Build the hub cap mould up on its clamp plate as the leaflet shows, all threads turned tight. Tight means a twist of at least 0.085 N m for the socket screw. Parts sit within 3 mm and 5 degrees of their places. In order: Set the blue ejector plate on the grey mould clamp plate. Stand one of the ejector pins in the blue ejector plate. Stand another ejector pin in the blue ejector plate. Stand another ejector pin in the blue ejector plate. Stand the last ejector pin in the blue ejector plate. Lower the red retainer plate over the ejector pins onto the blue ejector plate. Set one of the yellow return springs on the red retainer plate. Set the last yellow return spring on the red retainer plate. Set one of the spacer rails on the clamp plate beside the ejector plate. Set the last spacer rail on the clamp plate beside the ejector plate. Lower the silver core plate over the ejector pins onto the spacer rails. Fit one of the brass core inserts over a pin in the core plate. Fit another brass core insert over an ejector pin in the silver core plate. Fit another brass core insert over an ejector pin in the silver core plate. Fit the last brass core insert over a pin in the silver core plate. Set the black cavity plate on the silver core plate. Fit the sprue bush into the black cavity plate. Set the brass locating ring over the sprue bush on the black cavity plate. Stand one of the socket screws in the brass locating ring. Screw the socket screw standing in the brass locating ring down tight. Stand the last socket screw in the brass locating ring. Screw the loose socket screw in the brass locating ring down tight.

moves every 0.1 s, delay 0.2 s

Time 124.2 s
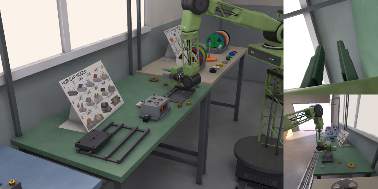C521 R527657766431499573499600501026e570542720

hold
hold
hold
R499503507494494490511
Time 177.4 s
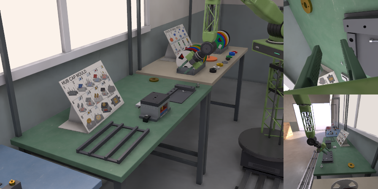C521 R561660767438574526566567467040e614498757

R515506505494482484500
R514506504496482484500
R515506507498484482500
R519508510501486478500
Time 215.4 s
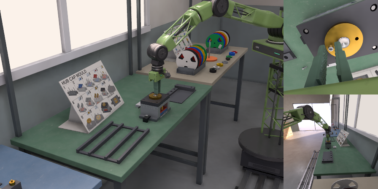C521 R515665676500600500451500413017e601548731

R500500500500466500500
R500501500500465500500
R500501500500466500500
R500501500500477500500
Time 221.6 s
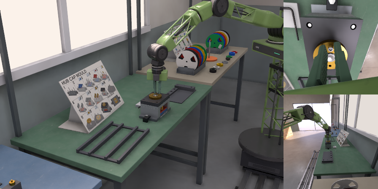C521 R515666676500600500599500486015e601548731

R500500500500459500500
R500500500500459500500
R500500500500459500500
R500500500500459500500
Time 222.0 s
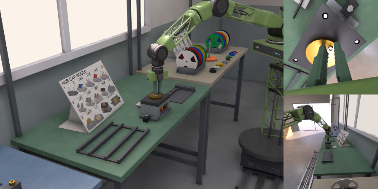C521 R515666676500600500589500546015e601548731

R500500500500459500500
R500500500500459500500
R500500500500459500500
R500500500500459500500
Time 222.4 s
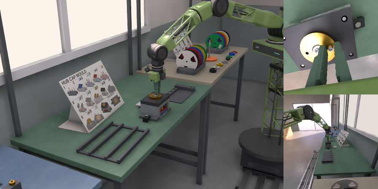C521 R515666676500600500552500585015e601548731

R500501500500459500500
R500500500500459500500
R500500500500459500500
R500500500500459500500
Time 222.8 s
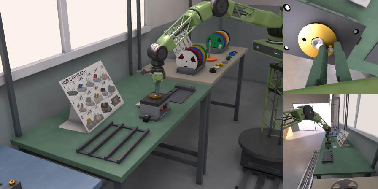C521 R515666676500600500485500599015e601548731

R500500500500459500500
R500500500500459500500
R500500500500459500500
R500500500500459500500
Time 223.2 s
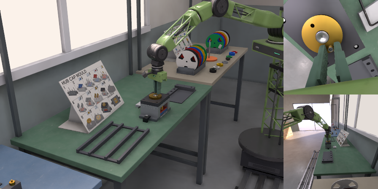C521 R515666676500600500430500572015e601548731

R500500500500459500500
R500500500500459500500
R500500500500459500500
R500500500500459500500
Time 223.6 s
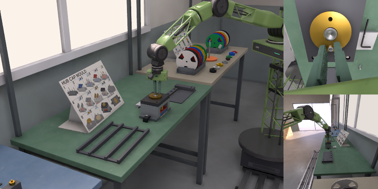C521 R515666676500600500402500518015e601548731

R500500500500459500500
R500500500500459500500
R500500500500459500500
R500500500499459500500
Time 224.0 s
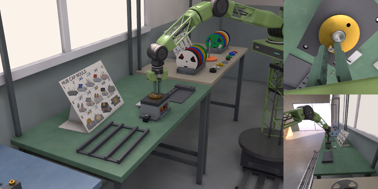C521 R515666676500600500409500458015e601548731

R500500500499459500500
R500500500500459500500
R500500500500464501485
R500500500500479500500
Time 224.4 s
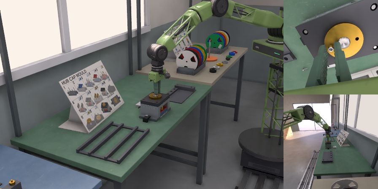C521 R515666676500600500451500413015e601548731

hold
R500500500
hold
hold
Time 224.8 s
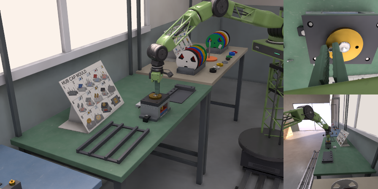C521 R515666676500600500475500403009e601548731

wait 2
R500500500500517500500
R500500500500535500500
R500500500500541500500
R500500500500541500500
R500500500500541500500
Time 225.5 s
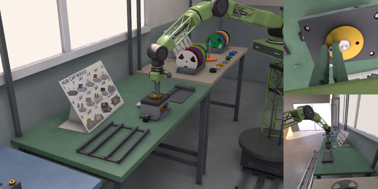C521 R515666676500600500451500413009e601548731

R500500500500541500500
R500500500500541500500
R500500500500541500500
R500500500500541500500
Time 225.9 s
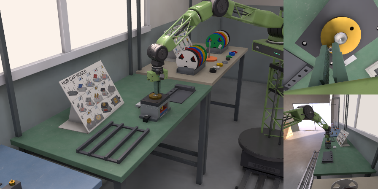C521 R515666676500600500410500457009e601548731

R500500500500541500500
R500499500500541500500
R500499500500541499500
R500499500500541499500
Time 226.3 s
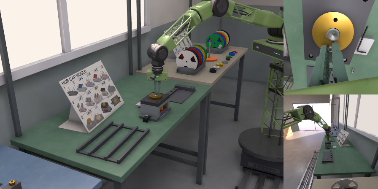C521 R515666676500600500402500517008e601548731

R500499500500541500500
R500499500500541501500
R500499500500541500500
R500499500500541500500
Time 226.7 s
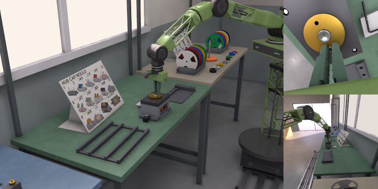C521 R515666676500600500430500571008e601548731

R500499500500541500500
R500499500500541500500
R500499500500541500500
R500499500500541500500
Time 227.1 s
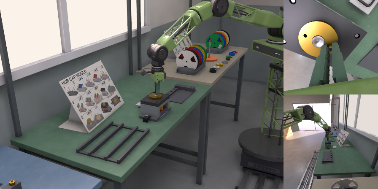C521 R515666676500600500484500599008e601548731

R500499500500541500500
R500499500500541500500
R500499500500541500500
R500499500500542500500
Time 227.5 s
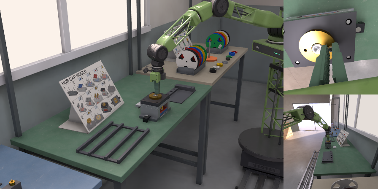C521 R515666676500600500544500590008e601548731

R500499500500542500500
R500499500500541500500
R500499500500541500500
R500499500500541500500
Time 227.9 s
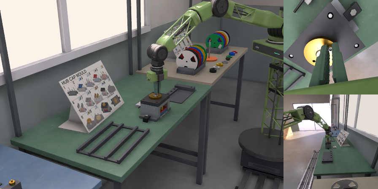C521 R515666676500600500589500546008e601548731

R500499500500541500500
R500499500500541500500
R500499500500541500500
R500499500500541500500
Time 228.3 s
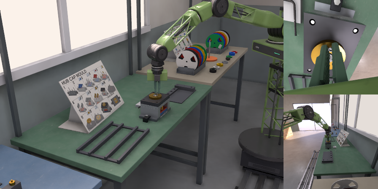C521 R515666676500600500599500487008e601548731

R500499500500536500510
R500499500500521500507
hold
hold
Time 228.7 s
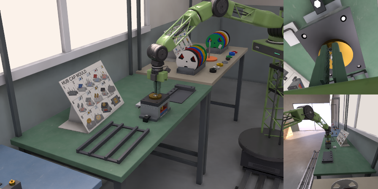C521 R515666676500600500575500434010e601548731

hold
hold
R500500500500483500500
R500500500500466500500
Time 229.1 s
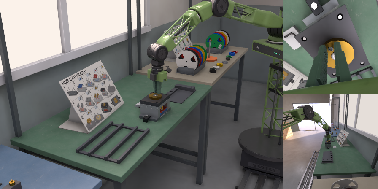C521 R515666676500600500571500429015e601548731

R500501500500460500500
R500501500500460500500
R500500500500460500500
R500499500500459500500
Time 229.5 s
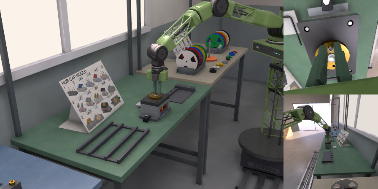C521 R515666676500600500595500470015e601548731

R500500500500459500500
R500500500500460500500
R500500500500460500500
R500500500499460500500
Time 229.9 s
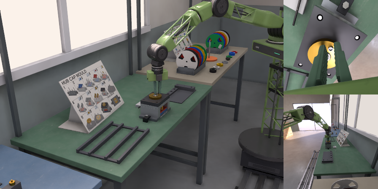C521 R515666676500600500595500530015e601548731

R500500500499459500500
R500500500500459500500
R500500500500460500500
R500500500500460500500
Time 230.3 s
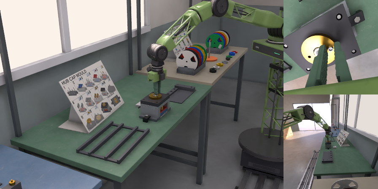C521 R515666676500600499561500579015e601548731

R500500500500460500500
R500500499500460500500
R500501500500459500500
R500500501500459501500
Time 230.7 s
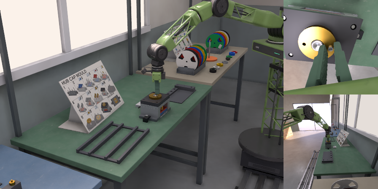C521 R515666676500600500505500600015e601548731

R500499500500460501500
R500499499500460500500
R500501500500460499500
R500501501500460500500
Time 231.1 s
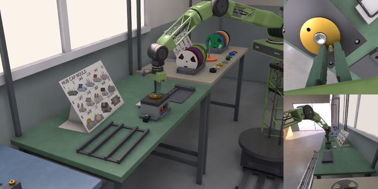C521 R515666676500600500447500585015e601548731

R500500500500460500500
R501499500500459500500
R500500500500459500500
R500500500500460500500
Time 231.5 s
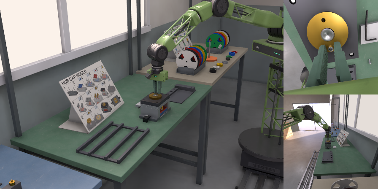C521 R515666676500600500408500539015e601548731

R500500500500460500500
R500500500500460500500
R500500500500460500500
R500500500500459500500
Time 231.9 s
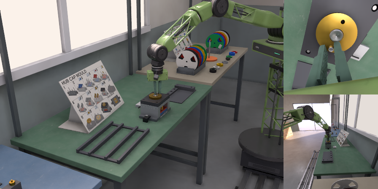C521 R515666676500600500402500479015e601548731

R500500500500459500500
R500500500500460500500
R500500500500460500500
R500500500499460500500
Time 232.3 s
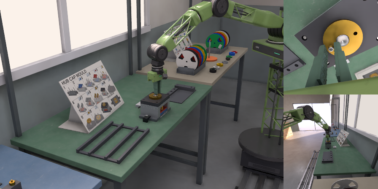C521 R515666676500600500432500427015e601548731

R500499500499460500500
R500500500500459500500
R500501500500459501500
R500500500500465500485
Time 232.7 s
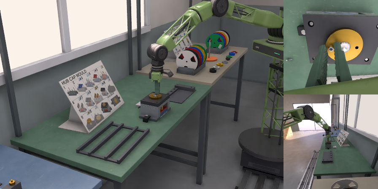C521 R515666676500600500485500401015e601548731

R500499500500480500500
hold
hold
R500501500500517500500
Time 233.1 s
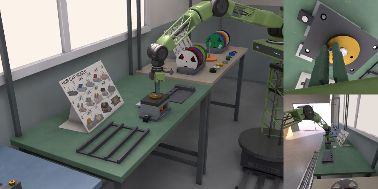C521 R515666676500600500526500404009e601548731

R500501500500534500500
R500501500500541500500
R500501500500541500500
R500501500500540500500
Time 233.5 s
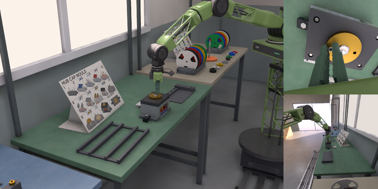C521 R515666676500600500494500400009e601548731

R500501500500540500500
R500501500500540500500
R500501500500540500500
R500501500500541500500
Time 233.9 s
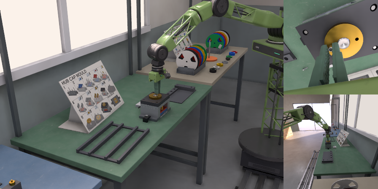C521 R515666676500600500438500422009e601548731

R500501501500541500500
R500501501500540500500
R500501501500540499500
R500501500500540499500
